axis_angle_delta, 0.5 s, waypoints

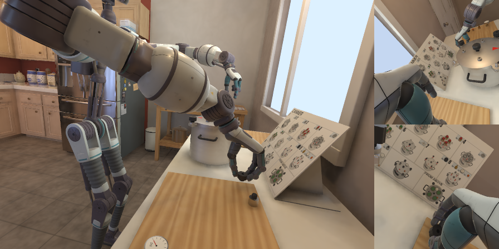R 744 -301 921, -1 0 -100, 100 5 -1, 23, tips 22 36 153, 33 77 154, 9 80 155. L 691 253 1150, -1 0 -100, -62 78 0, 37, tips 21 -19 154, 21 -97 155, 9 -55 93. Base. Camera 646 -895 1213, -18 96 -24, 98 20 8

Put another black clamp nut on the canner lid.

right position: -0.2 4.7 9.3; rotation: -0.01 0.01 1.00 12.1; gripper: 0.7; thumb: 0.1 1.7 -0.4; index: -0.1 -0.7 -0.2; middle: -0.1 -1.0 -0.4
left position: 0.0 0.0 0.0; gripper: 3.6; thumb: 0.0 0.0 0.0; index: 0.0 0.0 0.0; middle: 0.0 0.0 0.0
base: 0.0 0.0 0.0
